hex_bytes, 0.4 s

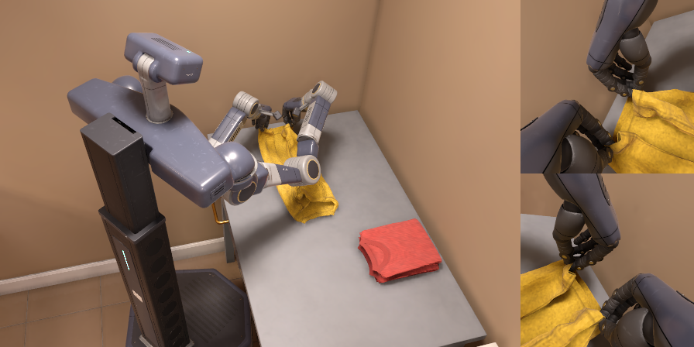R 118 1280 1454, -3 100 3, -70 -4 71, 0, tips 15 47 121, 20 59 126, 5 55 124, -13 51 122, -27 53 109. L 17 1281 1427, 1 100 3, -39 3 -92, 0, tips 11 -47 121, 18 -53 125, 4 -54 125, -13 -49 121, -27 -51 109. Base. Camera 2180, 0 73 68, 100 0 0

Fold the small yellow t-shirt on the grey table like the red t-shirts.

7FF7ED7C77ED7F9806FFF7F68107EC8017DF7FE7FC7F47FA80080080080080080080D8157CB800800800FFF8008008008058177F7800800800800800800800800800800800800
